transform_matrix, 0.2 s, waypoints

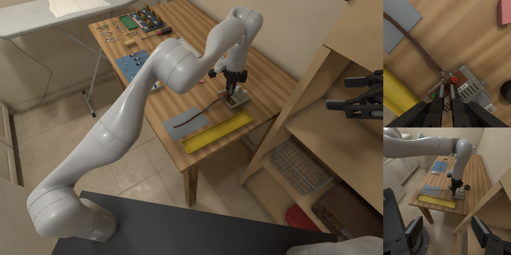R 369 -267 362, 50 60 -62, 79 -61 5, 85. L 634 -51 58, 0 0 -100, 100 0 0, 9. Camera 14 12 674, 56 9 -83, 16 -99 0
right matrix: 0.348 0.790 0.505 0.369 0.516 -0.611 0.601 -0.267 0.783 0.051 -0.620 0.362; gripper: 0.085
left matrix: -0.002 1.000 0.001 0.634 1.000 0.002 0.004 -0.051 0.004 0.001 -1.000 0.058; gripper: 0.009

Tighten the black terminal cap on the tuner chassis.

right matrix: 0.347 0.791 0.504 0.369 0.516 -0.610 0.601 -0.267 0.783 0.052 -0.620 0.362
left matrix: 0.435 0.901 -0.002 0.630 0.901 -0.435 0.004 -0.050 0.003 -0.004 -1.000 0.058; gripper: 0.000
